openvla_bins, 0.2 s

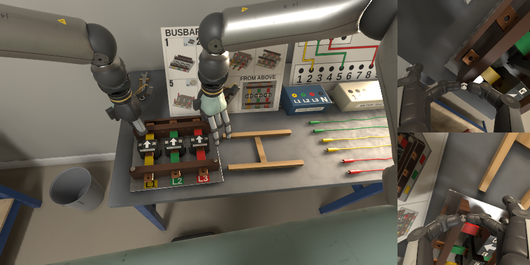R 35 -34 658, -1 56 83, 53 70 -47, 8, tips 0 -14 129, 23 78 145, 0 11 130, -23 78 145. L -205 -12 646, 0 56 83, 69 60 -41, 8, tips 0 14 128, 23 -81 144, 0 -12 130, -23 -84 142. Base. Head -9 56. Camera 592, 0 -56 -83

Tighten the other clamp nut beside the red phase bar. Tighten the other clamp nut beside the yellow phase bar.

128 128 128 128 100 85 19 128 128 128 128 128 128 128 130 128 128 128 128 128 128 128 128 99 85 20 128 128 128 128 128 128 128 126 128 128 128 128 128 128 128 128 128
